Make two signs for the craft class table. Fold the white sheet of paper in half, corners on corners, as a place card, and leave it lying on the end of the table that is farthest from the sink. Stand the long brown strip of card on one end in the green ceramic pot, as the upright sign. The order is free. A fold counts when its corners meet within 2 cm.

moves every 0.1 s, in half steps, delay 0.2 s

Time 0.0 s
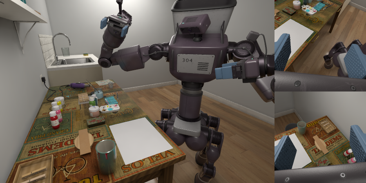C521 R471491434475532409407465513094e441540519 L576533384427527563566501575094e666581381

hold
L487504502502500496500
L467510505506498487500
L437518510512494475500
L413526514516492466500
L395534519517490457500
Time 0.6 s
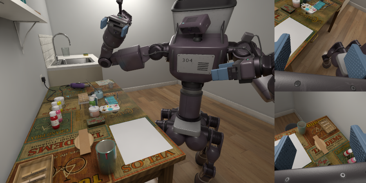C521 R471491434475532409407465513094e441540520 L572534385428530563565496576094e664580380

L383542522516488451500
L377548528511484447500e408460465
L379552532505478446500e401458470
L382554532499474448500
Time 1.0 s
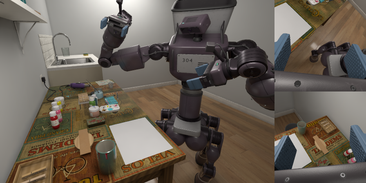C521 R471492434475532409407465513094e441539519 L551541389435543562554469578094e652574373

L388558530493472449500
L395560526488468453500
L400562523481466457500
L407562516475462462500
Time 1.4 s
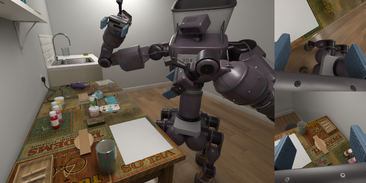C521 R471492434475532409407465513094e441540519 L528553395445566551526455586094e632565367

L412560508471460467500
L421556500466458474500
L425552492463460481500
L434546486462462486500
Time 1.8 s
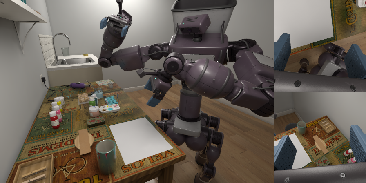C521 R471492434475532409407465513094e441539519 L510565397454585525492468595094e613555368

L443536483466466492500
L458526484472474494500
L472518487479482497500
L484510494487490499500
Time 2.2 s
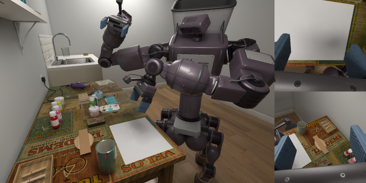C521 R471492434475532409407465513094e441539519 L497573395460591493467493594094e598549372

hold
hold
L500500500
hold
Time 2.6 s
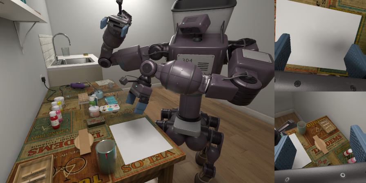C521 R471492434475532409407465513094e441540519 L495575394461591483461500592094e594547374

L500506500
L501524502e504522507
L504550502e508534509
L504578502
L506596501
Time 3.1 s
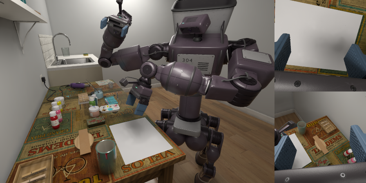C521 R471491434475532409407465513094e441539519 L495578394461591484461500592094e594549374

L507606503
L509604503500502500500
L507592503
L503576501
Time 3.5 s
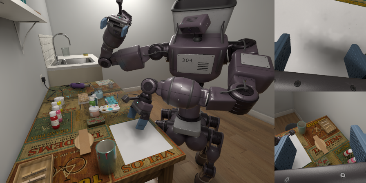C521 R471492434475532409407465513094e441540520 L496597394461591484461500592094e596558377

L500554500
L501536502
L500518500
hold
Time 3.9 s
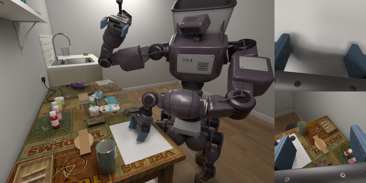C521 R471491434475532409407465513094e441539520 L496611395461591484462500593094e598566380

hold
hold
L502510499500500500463
hold
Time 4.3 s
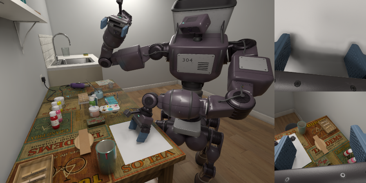C521 R471492434475532409407465513094e441540520 L496611395461591484462500593094e598566380

hold
hold
hold
hold
hold
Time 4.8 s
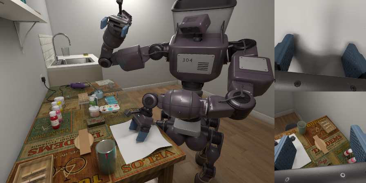C521 R471492434475532409407465513094e441540520 L496611395460590484462500593076e598566380

hold
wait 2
L500492500500500500490
L500476500500500500490
L499468498500500500490
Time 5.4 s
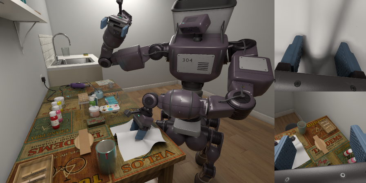C521 R471492434475532409407465513094e441540520 L497611395461590484462500593057e598566380

L500472500
L500484500500500500490
L500490500500500500490
L500492500500500500490
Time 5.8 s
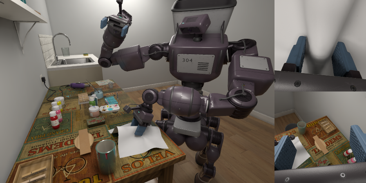C521 R471491434475532409407465513094e441539519 L497606395461591484462500593045e598564379

L500488500500500500490
L500480500502498499490
L500466500502498499490
L498448501504498502490
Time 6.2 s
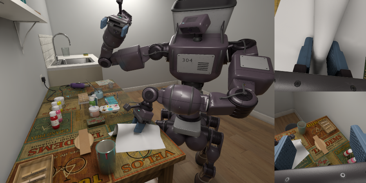C521 R471491434475532409407465513094e441539519 L497604395461591484462500593025e598563379

L498432501508498504491
L499428503513498506493
L499434503516496506500
L499450503513496506500
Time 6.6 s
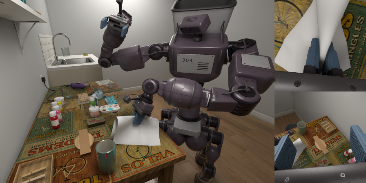C521 R471491434475532409407465513094e441539520 L496593395459590487461496592009e598559377

L498468501511496505500
L500484500
L500496500
hold
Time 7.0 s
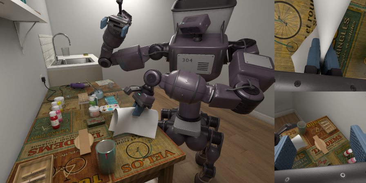C521 R471491434475532409407465513094e441540520 L496583395456590494459486590007e598557375

L500502500500500500495
hold
hold
hold
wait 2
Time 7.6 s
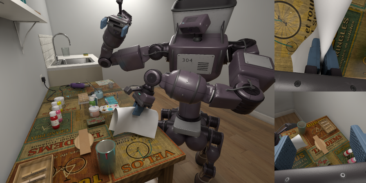C521 R471491434475532409407465513094e441539520 L496583395456590494459486590005e599557375

hold
hold
hold
L497504499507496503500
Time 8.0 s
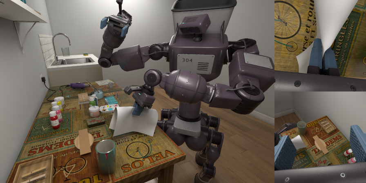C521 R471491434475532409407465513094e441539520 L496583395456590494459486590002e599557375

L496508498513494508500
L496516498520490513500
L497518495524486515500
L495520496528482517500
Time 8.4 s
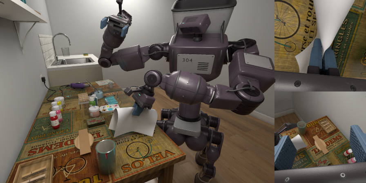C521 R471491434475532409407465513094e441539520 L496584395454589496457482589002e599558375

L494518494529482519500
L496522493529484519500
L498524489529484519500
L500530486528484520500
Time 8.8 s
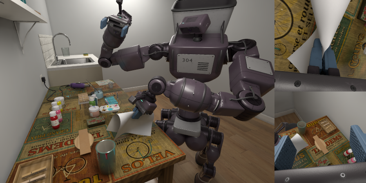C521 R471492434475532409407465513094e441540520 L495587394445583507451461578002e604567377

L502534484529486522500
L504538481530488523500
L507540478528488525500
L511540476524488522500
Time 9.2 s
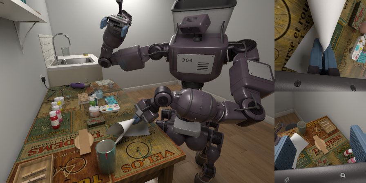C521 R471491434475532409407465513094e441540520 L495593392433572516451440563002e611577381

L509538477523490521500
L508530483518492517500
L504522488512494511500
L501510494506496506500
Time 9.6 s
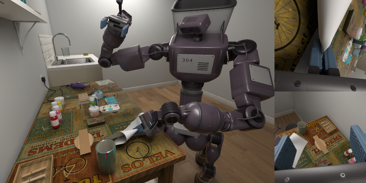C521 R471491434475532409407465513094e441540520 L496600387421557522457423547002e618587387

hold
hold
L502500499500500500540
L503500501500500500540
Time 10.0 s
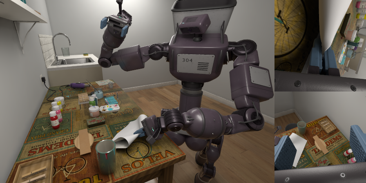C521 R471491434475532409407465513094e441539520 L497603386418552523460418541002e620590389

L502500499500500500540
L500500500500502500540
L500500500500502500540
L500500500500500500540
L500500500500500500528
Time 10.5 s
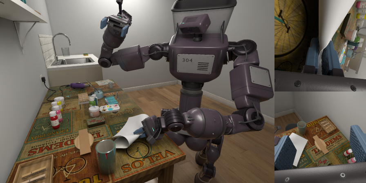C521 R471492434475532409407465513094e441540520 L497603385418552524460418541017e620590389

hold
hold
hold
hold
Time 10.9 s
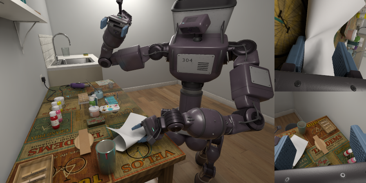C521 R471492434475532409407465513094e441540520 L497603385418552524460418541056e620589389

hold
L503498498
L510496493498500497500
L520494487497498495500
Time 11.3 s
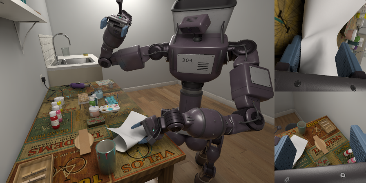C521 R471492434475532409407465513094e441540520 L497603385418552524460418541060e620589389

L534488475492500491500
L548480464487500487500
L554456455479502483500
L553442460474508479500
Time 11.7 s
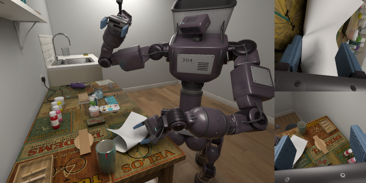C521 R471492434475532409407465513094e441540520 L501602383419555522458420543060e623588387

L537454480470524484500
L520482506470540491500
L507504522472550497500
L505506523471552500500
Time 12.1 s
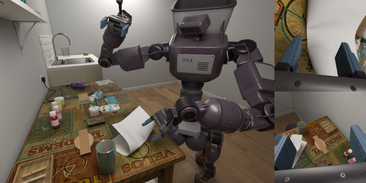C521 R471491434475532409407465513094e441539520 L511593376428567517452435559060e628579377

L507506524471552500500
L508506526471552500500
L506508527471552500500
L507508524471552500500
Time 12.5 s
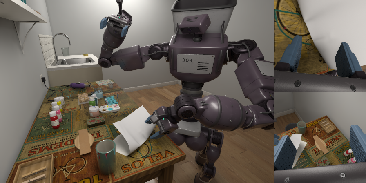C521 R471492434475532409407465513094e441540520 L512594380436572526477450583060e627574374

L508508523470552498500
L507506522472552497500
L507508522473552499500
L507508522471552500500
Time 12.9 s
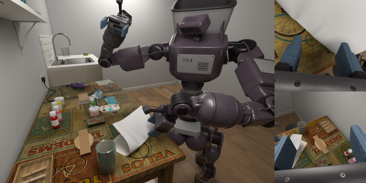C521 R471492434475532409407465513094e441540520 L514595385447579532510468594060e624569371

L508508523471552500500
L507506522473550499500
L507506517477542498500
L504506514480534499500
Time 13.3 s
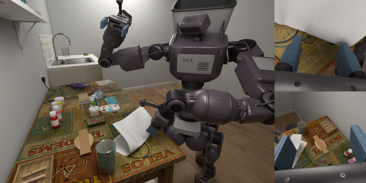C521 R471492434475532409407465513094e441540520 L515597390459585533543487589060e621565370

L504504509486526500500
L502502506490518499500
L502500503494510499500
hold
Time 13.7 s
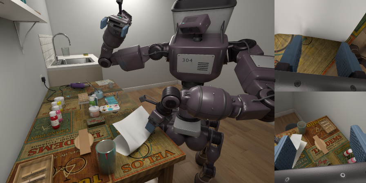C521 R471492434475532409407465513094e441540520 L516598393468590530565498576060e617561369

hold
hold
L483510511500492500500
L468520524500484500500
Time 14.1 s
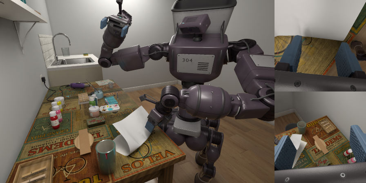C521 R471492434475532409407465513094e441540520 L517598393469591529568500573060e617560369

L462534533500482500500
L468542524500484500500
L481548515500490500500
L492546506
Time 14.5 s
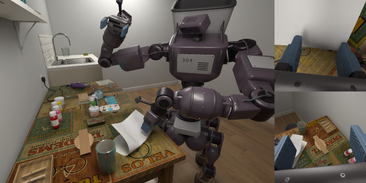C521 R471492434475532409407465513094e441539520 L511603397467591526561500579060e613563371

L500538500
L502530499
hold
L501508502
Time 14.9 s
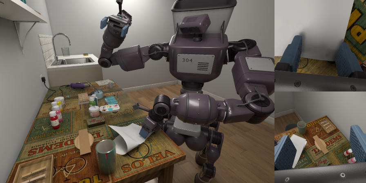C521 R471491434475532409407465513094e441540520 L509611399466591525558500581060e611567374

L500486500
L497460495
L479446471
L461454444
